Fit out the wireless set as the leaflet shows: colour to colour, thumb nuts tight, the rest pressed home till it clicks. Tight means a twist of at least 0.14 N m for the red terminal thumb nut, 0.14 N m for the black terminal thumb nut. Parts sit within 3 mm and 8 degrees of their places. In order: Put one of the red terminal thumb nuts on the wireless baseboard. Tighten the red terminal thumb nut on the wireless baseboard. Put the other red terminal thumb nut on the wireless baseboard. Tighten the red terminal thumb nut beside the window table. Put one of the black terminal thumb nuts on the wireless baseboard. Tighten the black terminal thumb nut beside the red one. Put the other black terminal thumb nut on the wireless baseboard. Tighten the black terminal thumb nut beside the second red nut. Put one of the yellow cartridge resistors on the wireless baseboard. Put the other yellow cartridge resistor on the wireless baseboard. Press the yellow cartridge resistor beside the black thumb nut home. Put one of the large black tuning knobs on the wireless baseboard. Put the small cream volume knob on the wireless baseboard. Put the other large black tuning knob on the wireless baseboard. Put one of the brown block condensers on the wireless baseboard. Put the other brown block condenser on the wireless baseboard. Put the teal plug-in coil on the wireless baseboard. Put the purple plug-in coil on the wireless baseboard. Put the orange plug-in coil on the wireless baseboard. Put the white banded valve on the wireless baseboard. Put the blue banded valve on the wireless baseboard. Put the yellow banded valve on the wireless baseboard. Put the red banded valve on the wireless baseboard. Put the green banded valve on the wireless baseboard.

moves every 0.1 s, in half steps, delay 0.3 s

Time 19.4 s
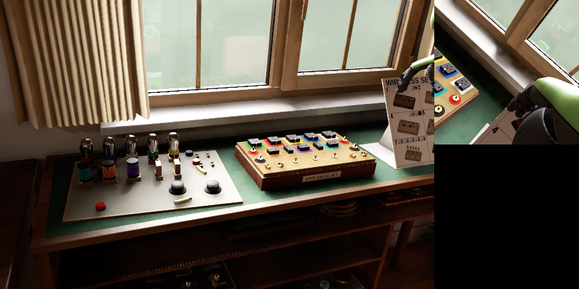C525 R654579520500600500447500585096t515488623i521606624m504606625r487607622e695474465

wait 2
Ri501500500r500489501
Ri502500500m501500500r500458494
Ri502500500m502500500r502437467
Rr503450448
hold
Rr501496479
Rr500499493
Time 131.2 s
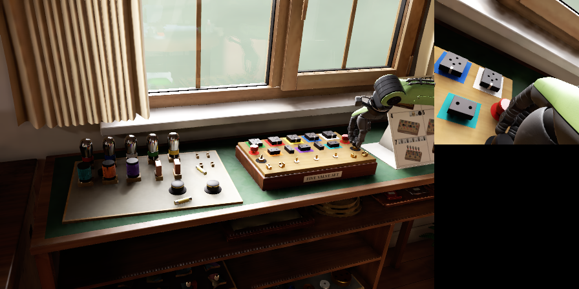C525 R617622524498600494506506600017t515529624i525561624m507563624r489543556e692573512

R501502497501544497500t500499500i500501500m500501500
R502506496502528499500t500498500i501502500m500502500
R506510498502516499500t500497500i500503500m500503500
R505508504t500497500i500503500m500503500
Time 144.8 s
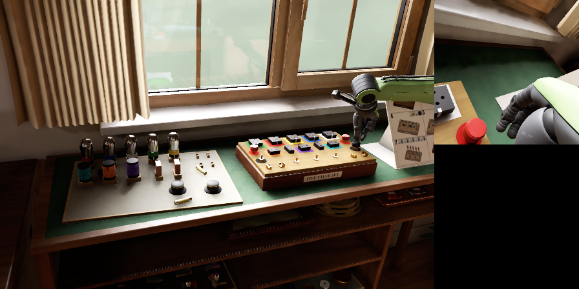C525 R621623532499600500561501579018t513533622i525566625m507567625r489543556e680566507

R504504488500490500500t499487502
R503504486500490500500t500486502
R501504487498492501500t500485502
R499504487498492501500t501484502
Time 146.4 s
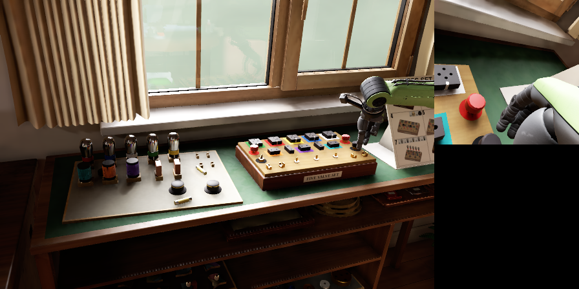C525 R622623525497600497551504586033t517519625i525567625m507567625r490542559e684570506

R486500490497516499500t500503499
R479500492498522501500
R478500500498518501500t500500499
R484496505497492502500t500499500
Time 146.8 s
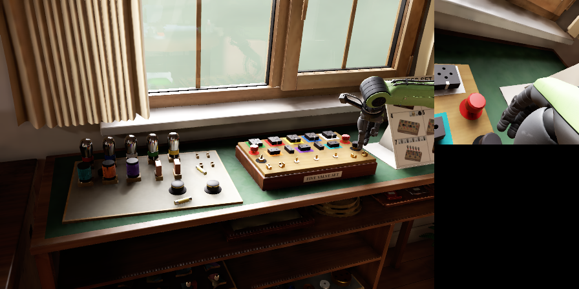C525 R621623524498600496553504585028t515524625i524568626m507568626r490540565e683570505

R490492506498462504500r500500501
R496494505498444504500i499500500
R498498501499440503500
R499500498501450502500
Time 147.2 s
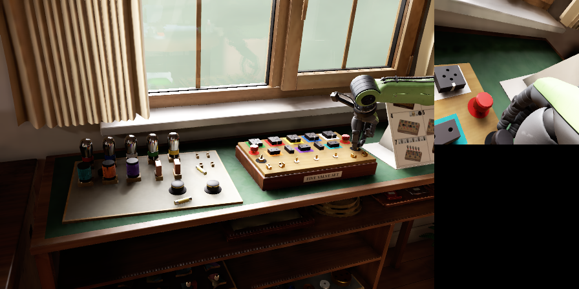C525 R617623523497600494559507581027t515526624i524568626m507568626r490541565e677566503

R499500498501464502500
R499500498501480502500
hold
hold
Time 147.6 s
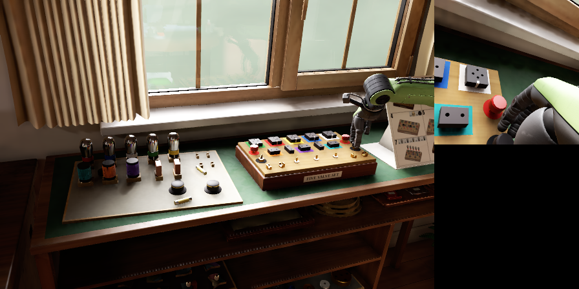C525 R616622524497600492522508597027t515525624i523568626m507568626r490541566e686571508

R499500498499500498500t500504500i500495500m500495500
Ri500494500m500494500
R499500498500502500500t500504500
Rt500504500m499500499
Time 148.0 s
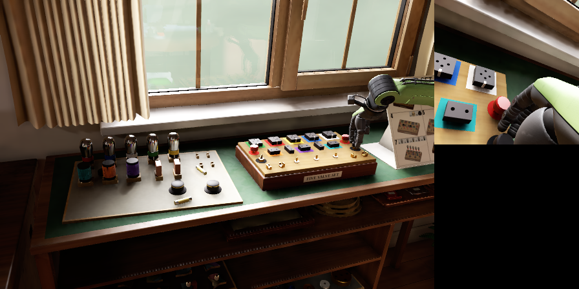C525 R616622524497600493513507599027t515525624i523568626m507568626r490541566e689572510

R501500497t501509498i500494498m499494497r500500499
Rt502519494i499489496m499488495r500500497
R502500499499508498500t502522491i498487495m499485494
R502500499499518498500t502524491i498487495m499485494r500500497
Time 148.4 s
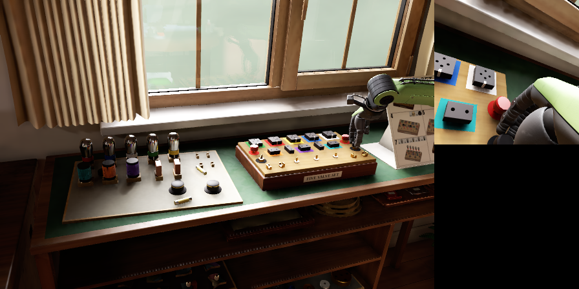C525 R616622524498600492514508599021t515528624i523563626m507566626r490541566e688571509

R502500499499530498500t502521492i498489496m500487495r500500497
R502498499499542498500t503524491i498488496m500485494
R502498499501548497500t504525490r500500497
R502500499502552499500
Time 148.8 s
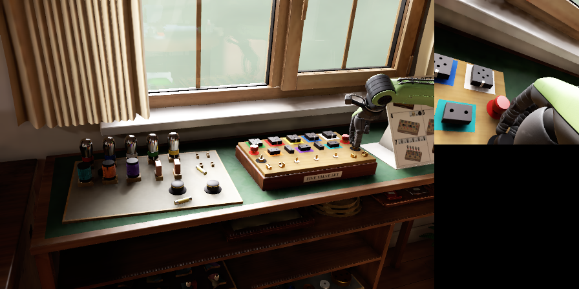C525 R616622524498600492520508598017t515531624i524561625m506565625r490541563e687571508

R503500498503554498500t506525490r500501497
R503498498504554495500t508525491r500501497
R502498496504550495500
R502498496504546495500t510523492i497492497r500501498
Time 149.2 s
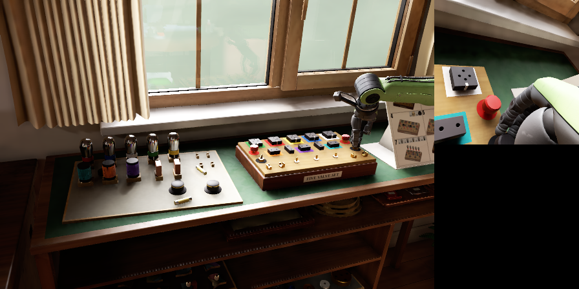C525 R616622524496600493551508586016t511531623i524559625m507565625r490541559e679567504

R504498495502536496500t511521493i497493497m499485494
R504498495503526498500t511520494i498494498m498486495r500501499
R506498494502516499500t510519494i499495498
Rt509518494
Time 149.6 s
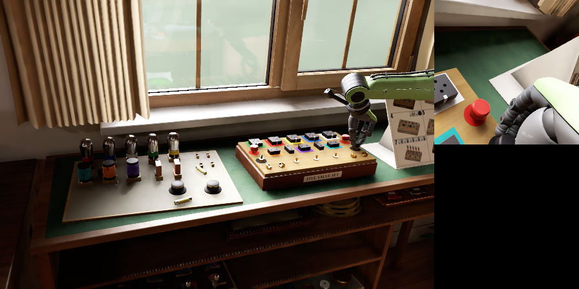C525 R616622525497600497579504562016t510531623i524558624m507566626r490542556e669559499

Ri498495498
hold
Rt506514496i498496499m500489496
Rt502505499i500499500m500496499
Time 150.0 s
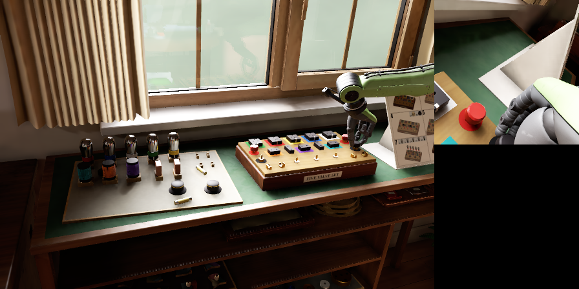C525 R616622525497600498585503552016t513531624i524558624m506566626r490543556e665555498

Rt500499500i501501500m500501500
Rt500498500i500502500m499502500
R504500495500500500500t500497500i500503500m500503500
R502500496500490500500t500497500i499503500m500504500
R501500497498476501500i500502499m500502500
R499500498497460502500
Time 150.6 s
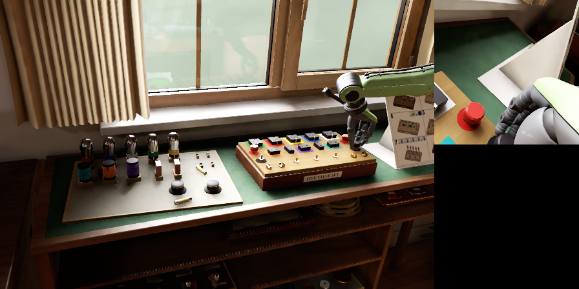C525 R616622524498600498585503552021t514528624i525562625m506568626r490543556e665555497

R500500500495448503500i500500499
R500500500496444505500
R500500500498446504500i499499500
R500500500498456501500i499498500
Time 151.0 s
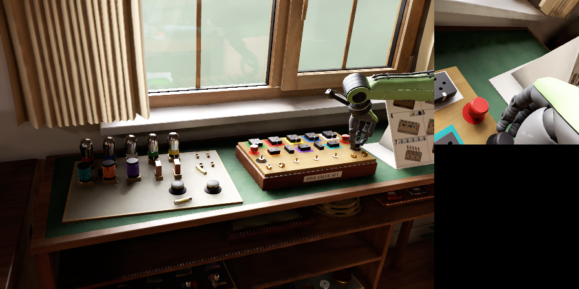C525 R616622524497600496571505570026t513526624i525565625m506570626r490543555e671561500

R497500499498468501500i500499500
R497500499498484501500
R499500498
R499500498500500500500i500499500
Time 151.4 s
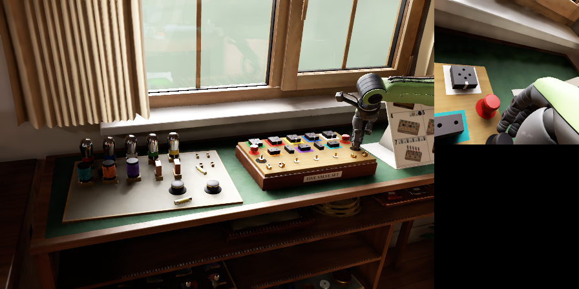C525 R617622524497600492541508591026t513526624i524564624m506570626r490543555e681568505

hold
Rt502503500i499502501m500494499r500497511
R502498499501500502500t502504501i499503501m500493499
Rm500493499
R500500500t500504500m500499499
